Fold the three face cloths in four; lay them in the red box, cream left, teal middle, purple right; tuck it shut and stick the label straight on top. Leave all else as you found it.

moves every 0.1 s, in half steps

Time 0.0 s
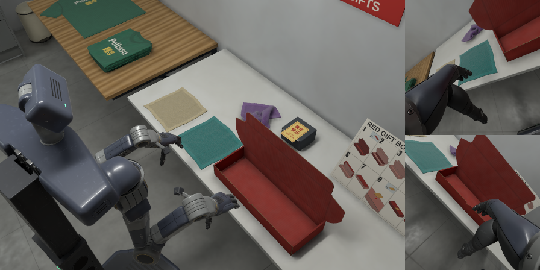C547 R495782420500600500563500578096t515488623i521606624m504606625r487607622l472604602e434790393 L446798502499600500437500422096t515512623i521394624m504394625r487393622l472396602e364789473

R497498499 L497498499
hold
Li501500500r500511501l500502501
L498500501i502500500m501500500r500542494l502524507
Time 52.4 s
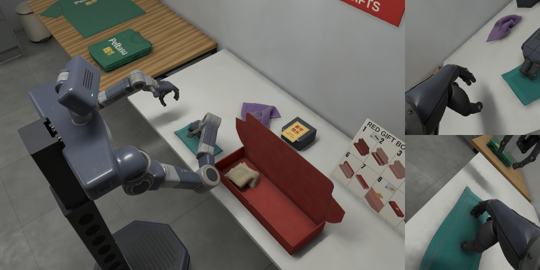C547 R470833553500600501440499580068t515505624i524588625m506588625r490540566l479539560e483782457 L438802590507600506420509441050t515486624i524421625m506421625r490460566l478460559e342787566

Rm501500501
Rt500500501 L502500499
Rt500506501i500495501m500496501
R499504496i500494500m500495500 L499498498
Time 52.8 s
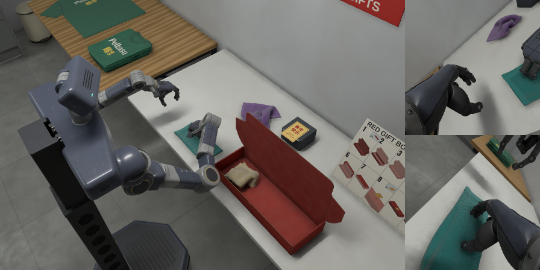C547 R470833553500600501441499580066t515506625i524587625m506587625r490540566l479539560e483782457 L438802591507600506420509441050t515486624i524421625m506421625r490460566l478460559e343787566

R499502496t500504500
Rt500503500i500495500m500495500
Rt500503500i500495500m500495500
Ri500495500m500495500
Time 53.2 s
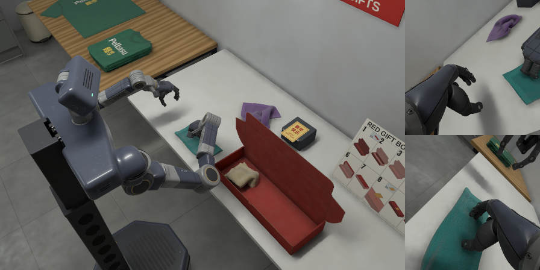C547 R470833553500600501441499580058t515508625i524581625m506582625r490540566l479539560e483782457 L438802591507600506420509441050t515486624i524421625m506421625r490460566l478460559e342788566

Rt500504500i500495500m500495500
Ri500495500m500495500
Rt501504500i500495500m500495500
Rt501504500i500495500m500495500
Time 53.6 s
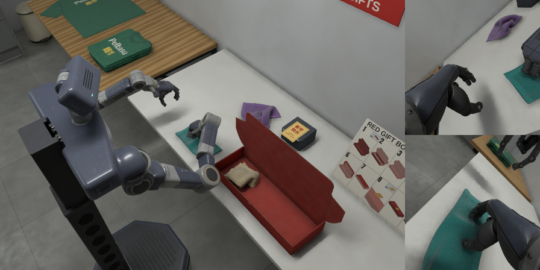C547 R470833553500600501441500580051t515511625i524576625m506576625r490540566l479539560e483782457 L438802591507600506420509441050t515486624i524421625m506421625r490460566l478460559e342787566

Rt501505500i500495500m500495500
Ri500495500m500495500
Rt500505500i500495500m500495500
Rt500505500i500495500m500495500
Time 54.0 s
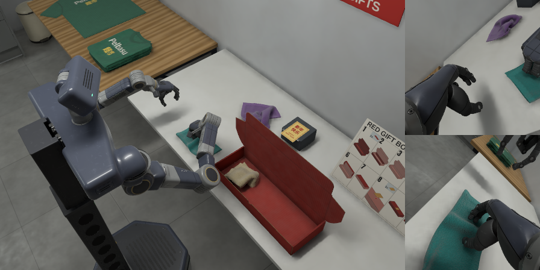C547 R470833553500600501441500580041t515514625i524571625m506571625r490540566l479539560e483782457 L438802591507600506420509441050t515486624i524421625m506421625r490460566l478460559e342787566

Rt500506500i500495500m500496500
Rt500506500i500495500m500496500
Rt500506500i500495500m500496500
Rt500506500i500495500m500496500
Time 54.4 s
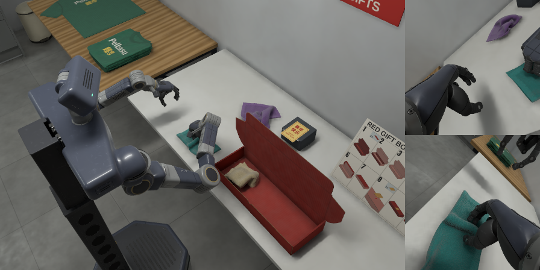C547 R470833553500600501441500580031t515519625i524565625m506566625r490540566l479539560e483782457 L438802591507600506420509441050t515486624i524421625m506421625r490460566l478460559e342787566

Rt500506500i500495500m500496500
Rt500507500i500495500m500496501
Rt500507500i500495500m500496501
Rt500507500i499494500m500495500
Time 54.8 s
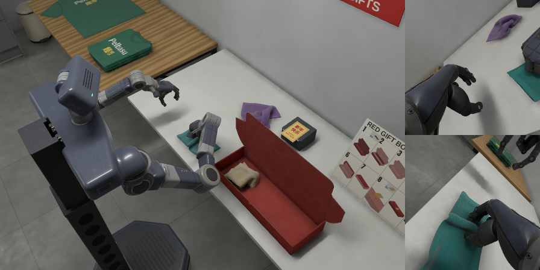C547 R470833553500600501441500580020t515525625i524560626m506561626r490540566l479539560e483782457 L438802591507600506420509441050t515486624i524421625m506421625r490460566l478460559e342787566

R501500496t500507500i499494500m500494500
R501486496t500507500i500494500m500494500
R501468496t500508500i500493500m500495500e513484500
R501456497t500509499i500493499m500494499e515478501
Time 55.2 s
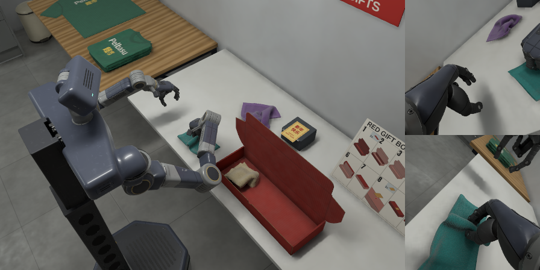C547 R470828553500600500440500580010t514530626i524554627m506556626r490540566l479539560e484781457 L438802591507600505420509441050t515486624i524421625m506421625r490460566l478460559e342788566

R499452498t500510499i499492498m500493499e513480502
R499448496t501506499
R499442498i499497499m500493499
R506424498t501511498i498496499m499496498
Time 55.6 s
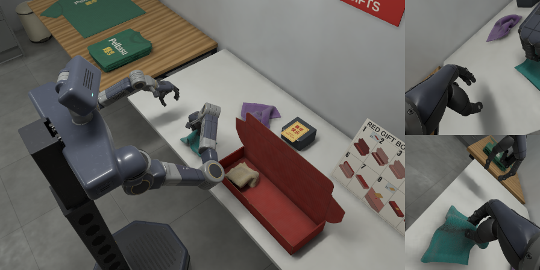C547 R470816553500600500441500580008t515530626i525553626m507553627r490540566l479539560e487776457 L438802591507600506420509441050t515486624i524421625m506421625r490460566l478460559e342788566

R510410497t501517495i498493497m499494496r500500498l500501498
R513404496t502523493i497490496m499491494r500500497l500500497e522454510
R515404493t502523493i497489496e522450510
R517404494r500500497l501500497e518448511
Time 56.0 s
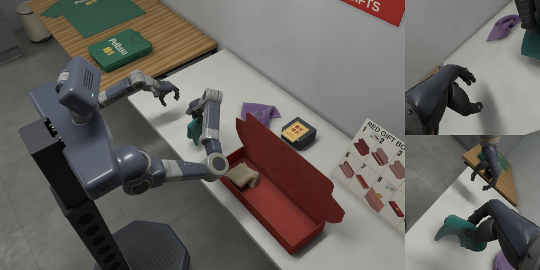C547 R473795552500600500440500580005t515532626i525553626m507553626r490540564l479539557e492767459 L438802591507600505420509441050t515486624i524421625m506421625r490460566l478460559e342788566

R515412495m498490495r500500497
R509446495l501501498
Rr500500497l500500498
Rl500500498
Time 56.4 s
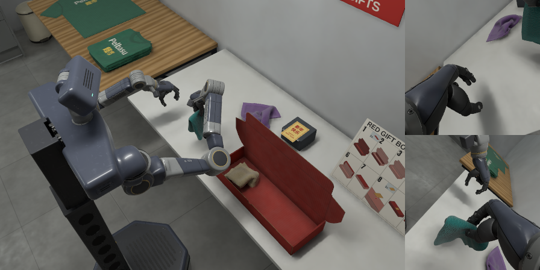C547 R475786552500600500441500580005t514532626i524552626m506554626r490540560l479540554e493760460 L438802591507600506420509441050t515486624i524421625m506421625r490460566l478460559e342788566

R499500498r500500497l500500498
Rr500501497l500501498
hold
Rl500501499
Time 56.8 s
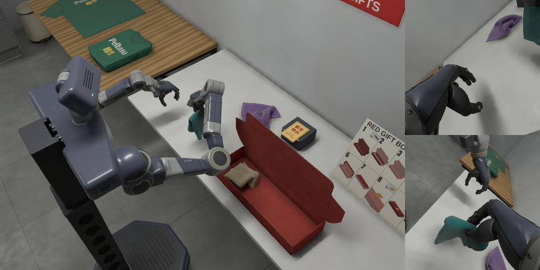C547 R475786552500600500441500580005t514532626i524552626m506553626r490541557l479540552e493760461 L438802591507600506420509441050t515486624i524421625m506421625r490460566l478460559e342788566

Rr499501499l500501499
hold
Rr500501499l500501499
Rr500502499
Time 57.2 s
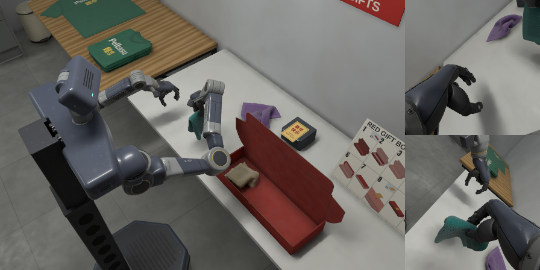C547 R475786552500600500441500580005t514532626i524552626m506553626r490542556l478542551e493760461 L438802591507600506420509441050t515486624i524421625m506421625r490460566l478460559e342788566

R514498485
R550498452
R578498424
R587500412e519508431
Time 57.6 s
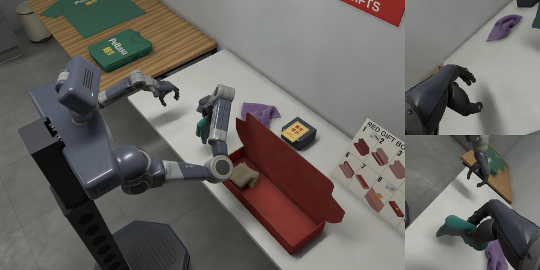C547 R487786541500600500441500580005t514532626i524552626m506554626r490543556l478542551e496762453 L438802591507600505420509441050t515486624i524421625m506421625r490460566l478460559e342788566

R585498411e517502431
R580498411e512502435
R578500409e507504439
R575500408e504502442
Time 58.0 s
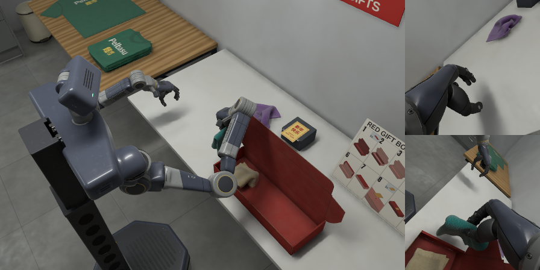C547 R506786521500600501441499580005t514532626i524552626m506553626r490543556l478542551e499763437 L438802591507600506420509441050t515486624i524421625m506421625r490460566l478460559e342788566

R573500407e503500444
R571500403e502496447
R569502402e500494449
R567502402e499490452
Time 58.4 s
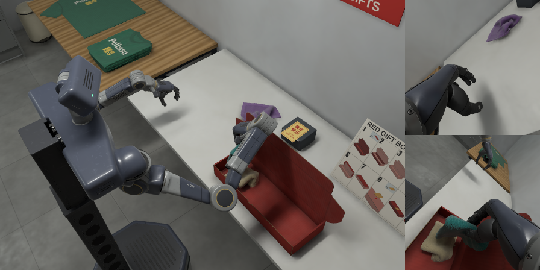C547 R522787500500600501441499580005t514532626i524552626m506553626r490543556l478542551e499763424 L438802590507600506420509441050t515486624i524421625m506421625r490460566l478460559e342788566

R566504400
R564506401
R554518415
R530546450
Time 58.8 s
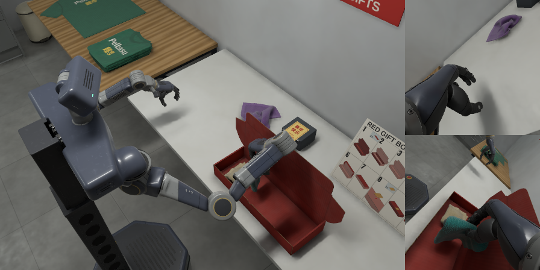C547 R535790480500600501441499580005t514532626i524552626m506553626r490543556l478542551e498762416 L438802590507600506420509441050t515486624i524421625m506421625r490460566l478460559e342788566

R511570482e489522493
R503578495
R503578495497502499500
R505578490494500496500
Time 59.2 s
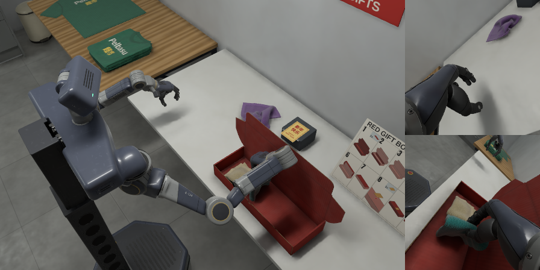C547 R536808478500600499441501581005t514532626i524552626m506553626r490543556l478542551e495768415 L438802590507600506420509441050t515486624i524421625m506421625r490460566l478460559e342787566

R512572479491500492500
R520564466491500492500
R530556456491500492500
R534550451489500493500e504490501
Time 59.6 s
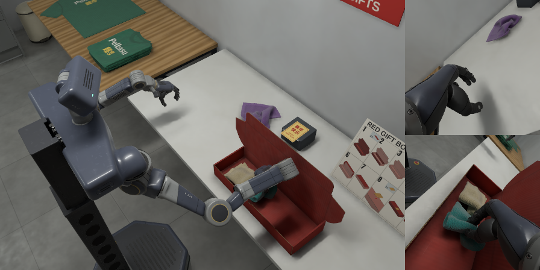C547 R542822470505600492441510580005t514532626i524552626m506553626r490543556l478542551e494771415 L438802590507600506420509441050t515486624i524421625m506421625r490460566l478460559e342788566

R536546448489500493500
R537540446491500492500
R531530454494500494500
R517514474
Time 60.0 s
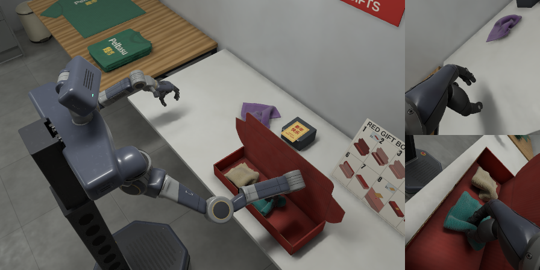C547 R550830460509599486442516579005t514532626i524552626m506553626r490543556l478542551e495769416 L438802590507600506420509441050t515486624i524421625m506421625r490460566l478460559e342788566

hold
R499500498499500498500
hold
R497502499
hold
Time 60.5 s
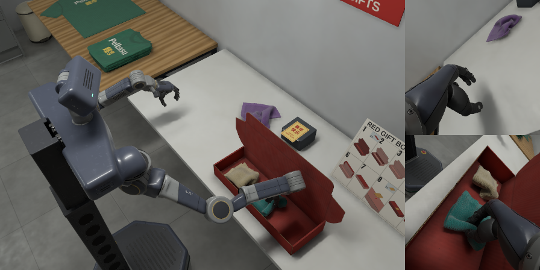C547 R550830459510599486442517579005t514532626i524552626m506553626r490543556l478542551e495769416 L438802590507600506420509441050t515486624i524421625m506421625r490460566l478460559e342788566

hold
L517500461501500497500e513504502
Rt502517495i498495498m500496497r500500501l500500501 L536502423503500495500e532514500
Rt501501498i500510501m501510500r500497503l500500503 L543502408503500495500e546518500
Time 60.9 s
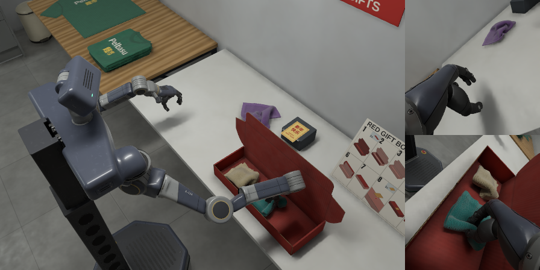C547 R550830459510599486442517579006t514532626i524552626m506553626r490543556l478542551e495769416 L443803580509599507420511441050t515486624i524421625m506421625r490460566l478460559e345789566

Rt501486499i501525501m501521500r500496506l500499505 L543502408503500497500e552516500
Rt501482499i500523500m500525500r500498505l501498505 L542502410503500495500e558516498
R495496504t501481499i499520499m500522500r500500504l500499503 L540502411503500495500e565514498
R495470504t500491499i498518496m500519499r500500502l500500502 L540502411503500495500e571512500
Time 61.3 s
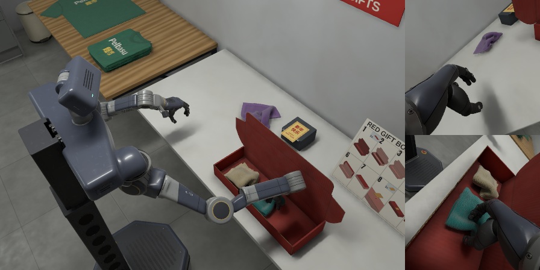C547 R550829459510598486442517579046t515514625i524575626m506577625r490540562l478540556e495769416 L453803560512599509420515441050t515486624i524421625m506421625r490460566l478460559e358793565

R497444503t500498500i499515497m500514500r500500502l500500502 L538502418503500495500e570508496
R496430501i500507499m500507500r500500502 L522500451
R492428502500502500500i501498501m500496501r500500502 L503500484502500499500
R480430515502512499500i501494502m500493501r500500502 L496500499
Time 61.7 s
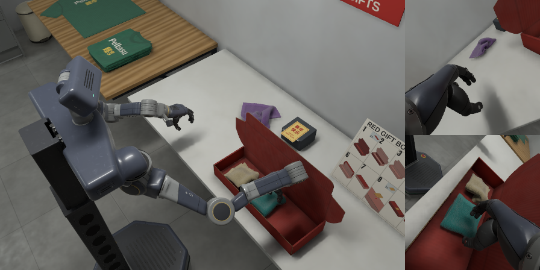C547 R550814460510599486443517580055t515514625i523583624m506584625r490540565l478540558e496765413 L457803551514598511421518441050t515486624i524421625m506421625r490460566l478460559e368794565

R461438528506524500500l500499501e486506465
R444458541510538499500i500497501m500497500
R431476552512548498500
R427484553512554498500l501500501
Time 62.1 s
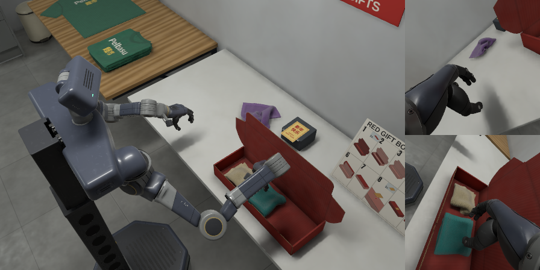C547 R537806470508599491471511595050t515514625i524579626m506580625r490540566l478539559e490772404 L457803551514598511421518442050t515486624i524421625m506421625r490460566l478460559e368794565

R427488553515554499500
R427490553515554499500e453554484
R427492553514554498500
R429494553514552498500
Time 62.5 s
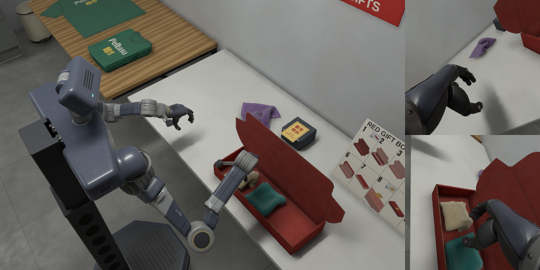C547 R521805482508600498512501599050t515514625i524579626m506580625r490540566l479539560e478785400 L457803551514598511421518442050t515486624i524421625m506421625r490460566l478460559e368794565

R429494553515552499500
R429494553513554500500
R429496553512554498500
R427498553514554498500
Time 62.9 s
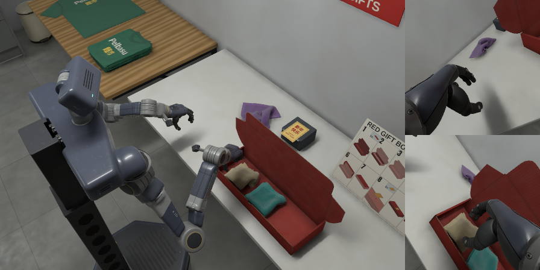C547 R506804494510599505550491586050t515514625i524579626m506580625r490540566l479539560e469796405 L457803551514598511421518442050t515486624i524421625m506421625r490460566l478460559e368794565

R426498556514554498500
R426498556512554498500e486528566
R429498553512550498500e497516566
R456498531508530498500
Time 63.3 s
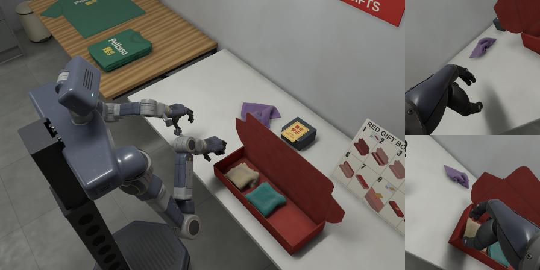C547 R490803506514599510578483561050t515514625i524579626m506580625r490540566l479539560e464803419 L457803551514598511421518442050t515486624i524421625m506421625r490460566l478460559e368794565

R486498509504510499500
hold
hold
hold
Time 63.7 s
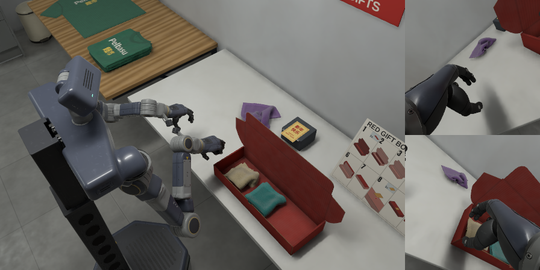C547 R490803506514598511579482559050t515514625i524579626m506580625r490540566l479539560e464803421 L457803551514598511421518442050t515486624i524421625m506421625r490460566l478460559e368794565

hold
hold
L498498501
hold
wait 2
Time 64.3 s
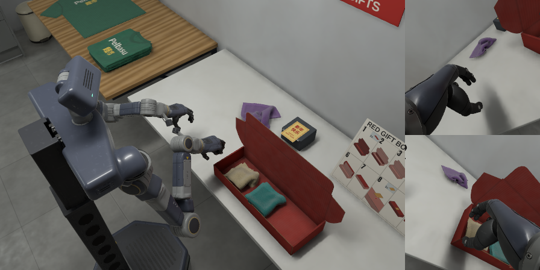C547 R490803506514598511579482559050t515514625i524579626m506580625r490540566l479539560e464803421 L457803551514598511421518442050t515486624i524421625m506421625r490460566l478460559e368794565

B502503500
B509509500
B519517500
B528526499
